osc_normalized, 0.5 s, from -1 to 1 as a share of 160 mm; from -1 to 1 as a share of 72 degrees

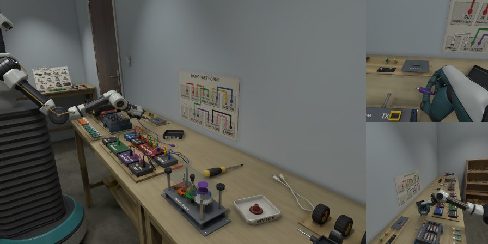R 645 -306 81, 20 53 -82, 96 -28 5, 0, tips 18 35 106, 19 56 108, 7 45 63, -10 43 56, -22 42 51. Base. Camera 34 -1727 533, 54 78 -31, 82 -57 -3

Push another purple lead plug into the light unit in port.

[-0.002, 0.004, 0.851, 0.078, -0.116, -0.014, 1.00, -0.003, 0.007, -0.001, -0.003, -0.001, -0.001, 0.000, 0.000, 0.000, 0.000, 0.000, 0.000, 0.000, 0.000, 0.000, 0.000, 0.000, 0.000]
